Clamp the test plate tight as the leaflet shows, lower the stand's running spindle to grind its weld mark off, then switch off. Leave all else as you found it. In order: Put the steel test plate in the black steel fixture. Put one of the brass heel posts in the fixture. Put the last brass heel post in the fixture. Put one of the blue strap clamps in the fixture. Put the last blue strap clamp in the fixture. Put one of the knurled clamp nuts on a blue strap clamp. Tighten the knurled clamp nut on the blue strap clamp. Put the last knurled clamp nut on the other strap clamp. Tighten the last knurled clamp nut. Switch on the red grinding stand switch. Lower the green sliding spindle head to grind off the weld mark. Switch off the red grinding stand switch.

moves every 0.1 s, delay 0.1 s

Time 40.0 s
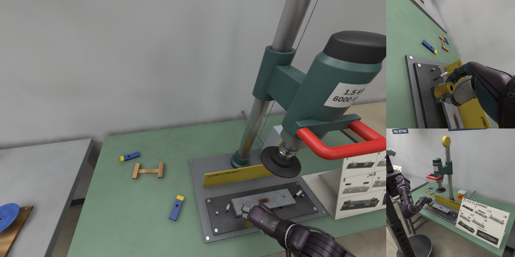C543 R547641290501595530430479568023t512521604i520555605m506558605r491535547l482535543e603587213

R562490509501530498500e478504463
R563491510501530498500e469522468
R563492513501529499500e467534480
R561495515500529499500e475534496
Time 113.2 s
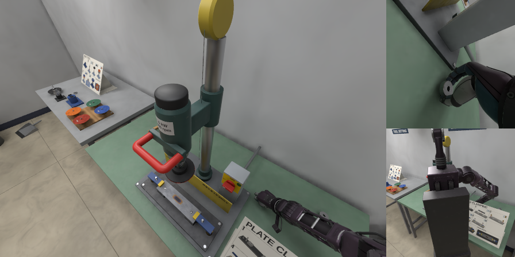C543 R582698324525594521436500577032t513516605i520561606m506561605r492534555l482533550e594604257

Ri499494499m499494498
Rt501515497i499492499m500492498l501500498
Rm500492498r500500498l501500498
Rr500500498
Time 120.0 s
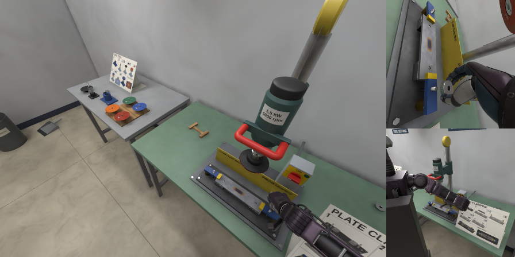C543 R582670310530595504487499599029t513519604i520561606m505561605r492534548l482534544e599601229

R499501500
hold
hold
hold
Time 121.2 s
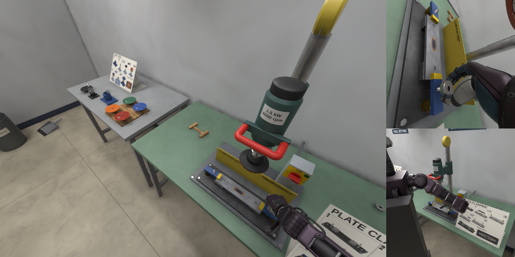C543 R580673309530595504487499599029t512519604i520560605m505561605r491536547l482535543e597604228

R499505500
R499505500
R499506500
R499506500
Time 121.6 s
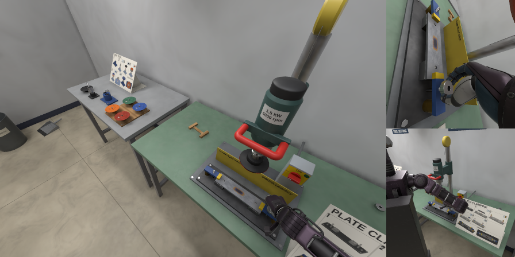C543 R580675309530595505487499599029t513519604i520560605m505561605r491536547l482535543e596605228

R499506500
hold
hold
hold
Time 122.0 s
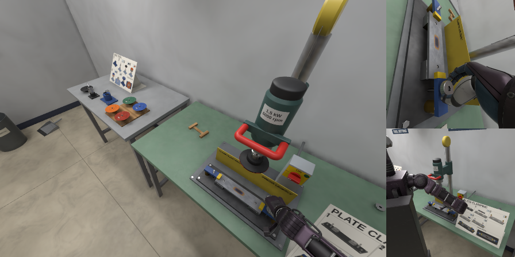C543 R580677309530595505487499599029t512519604i520560605m505561605r491536547l482535543e595606228

R499502500t501511498i499495499m500495498
Rt500503500i500498500m500498500
Rt500499500i500501500m500501500
Rt500497500i500503500m500503500
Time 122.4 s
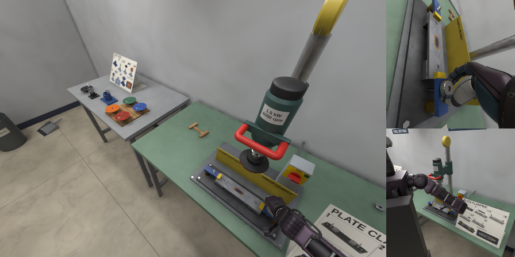C543 R580677309530595505487499599031t512518604i520561605m505561605r491536547l482535543e595606229

R499501500t500496500i500505500m500505500
hold
Rt500497500m500502500r500499502l500500501
Rr500498503l500499503
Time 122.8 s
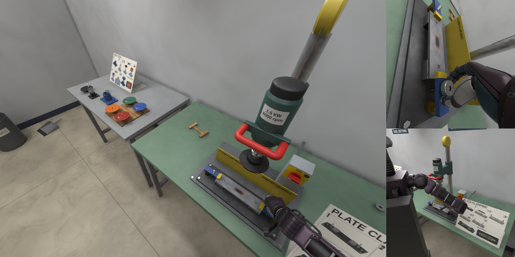C543 R580677309530595504487499599039t512514604i520565605m505566605r491536547l482535543e595606228

R499499500499500502500t501499500r500498505l501498504
R501499500498500509500r500500504l501499504
R504499501498500517500r500500502l500500503
R508499502497500521500r500500502l500500502
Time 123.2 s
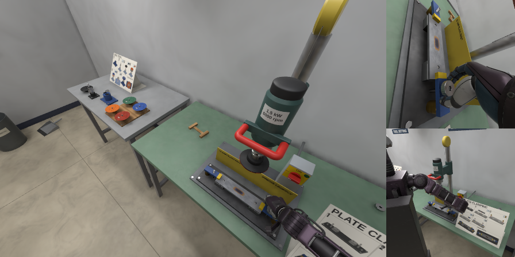C543 R580677309522598503487500599040t513513604i520566605m505566605r491534552l482533547e597604229

R512499503497500519500l500499502
R514498505498500512500r500500502l500500501
R513498508r500500502l500500501
R508499512
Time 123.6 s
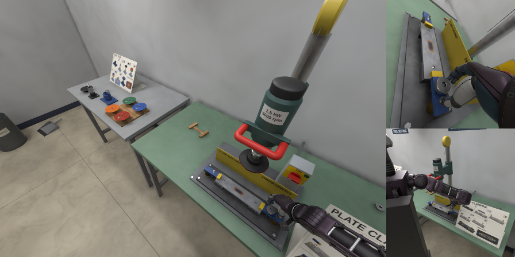C543 R584677310500600500487500599040t513513604i520566605m505566605r491534554l482533549e604594236

R498500514
R472500507
R453500493
R463499474
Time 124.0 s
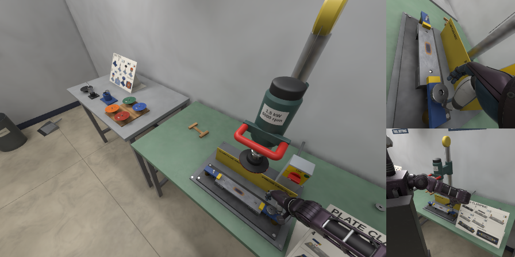C543 R580677313500600499487501599047t501506603i520566605m505566605r491534555l482533550e603595239

R491498467501501500500t513511501
R527500478t504504500
R547501501t500501500
R540502524m498492499
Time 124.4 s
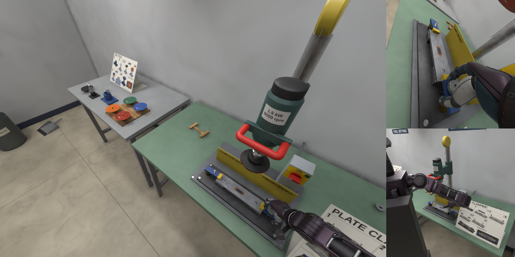C543 R581676305499600501487499599047t514513604i521570606m508577606r491534555l482533550e604595230

R511502533m498490499
R470500521m500498500
R448498499e485526491
R461497475m500501500
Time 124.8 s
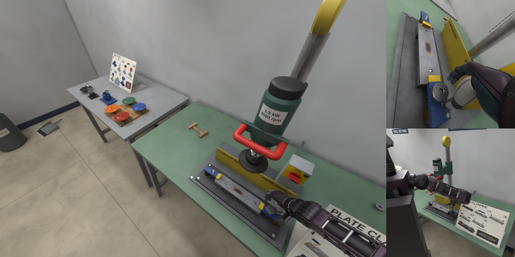C543 R579678313500600499487501599046t502507603i520566605m505565605r491534555l482533550e602595239

R491497467t513510501
R529500479t504504500
R549501501t501501500
R540502524m498492499
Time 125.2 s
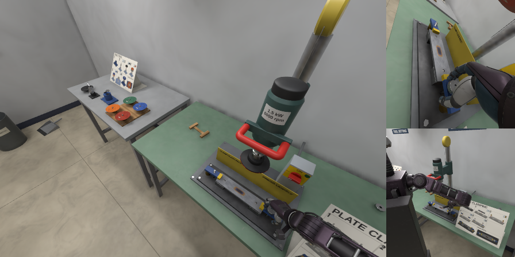C543 R581676305499600501487499599047t514513604i521570606m508576606r491534555l482533550e605594231

R510502533i497491500m498490499
R470500521t499500500m500498500
R448498499i500499500
R461497475m500501500
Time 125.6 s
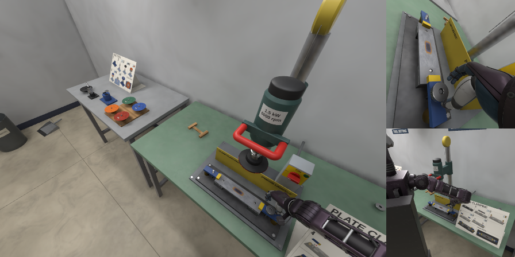C543 R579678313500600499487501599045t502507603i519565605m505565605r491534555l482533550e603594240

R491497467t513510501m500501500
R529501478t504504500i500501500
R549502501t501501500
R540502525
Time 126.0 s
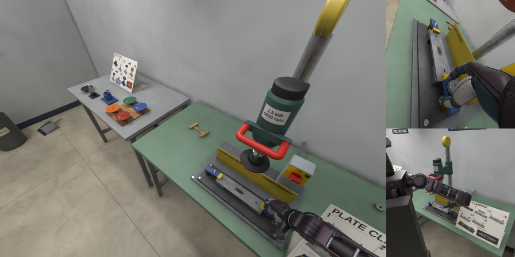C543 R581677305499600501487499599048t514513604i521570606m509577606r491534555l482533550e605594232

R511502533i497491500m498490499
R470499521i499496500m499498500
R448498498i500499500e486524492
R461498474m500501500
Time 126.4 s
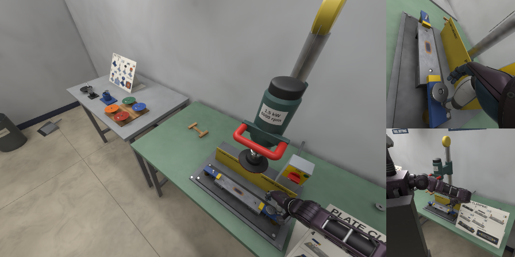C543 R579678313500600499487501599046t502507603i519566605m505565605r491534555l482533550e603594240

R491497467t512510501
R529500479t503504500
R549501501t500501500
R540502524
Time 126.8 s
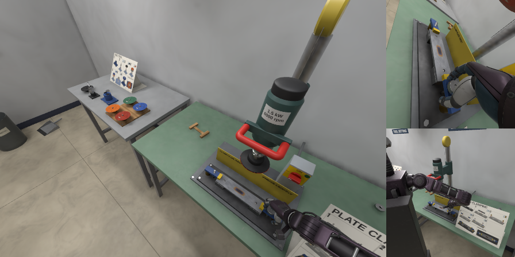C543 R581677305499600501487499599048t513513604i521570606m508577606r491534555l482533550e606593233

R510502533i497491500m498490499
R470500521m500498500
R449498499i500499500
R462497475
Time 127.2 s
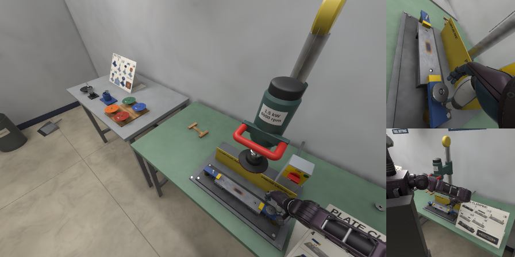C543 R579678313500600499487501599046t502507603i520566605m505565605r491534555l482533550e603593241

R490497467t513510502
R529501478t504504500
R549502501t501501500
R540502525t499500500m498493499
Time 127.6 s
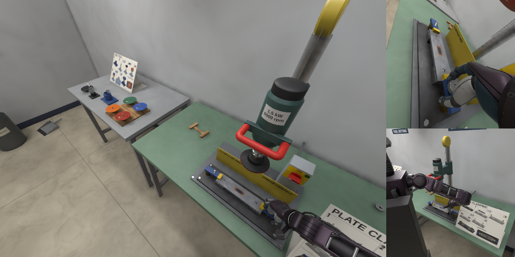C543 R581677305499600501487499599048t514513605i521570606m509577606r491534555l482533550e606593233

R510502532m497490499
R470499520m499498500
R449498498e488523493
R461498475m500501500e495511479
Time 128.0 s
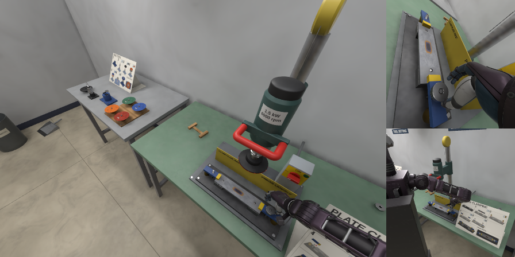C543 R580678313500600499487501599045t502507604i520566605m505565605r491534555l482533550e603593241

R490497467t512509501
R529500479t504504500
R549501501t501501500
R540502524t499500500m498492499
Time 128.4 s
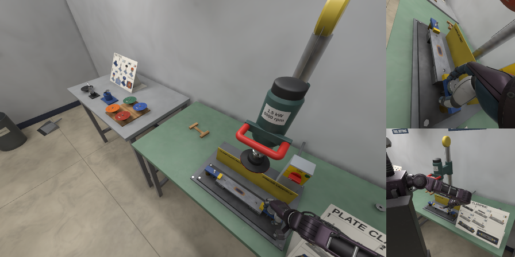C543 R581677305499600501487499599048t514513605i521570606m508577606r491534555l482533550e607592235

R511502533m498491499
R470499522m500498500
R449498498
R461498474m500501500
